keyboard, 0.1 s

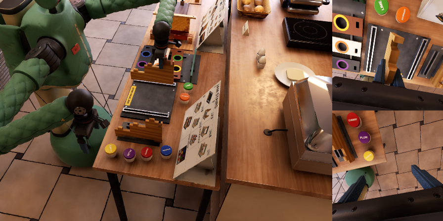R -275 887 633, 0 100 0, -17 0 -99, 110. L -6 933 1141, 1 100 0, -17 0 -98, 12. Base. Camera 1150, 2 75 66, 100 -2 0

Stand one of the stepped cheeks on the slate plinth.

L> d4 f1 w20 x12
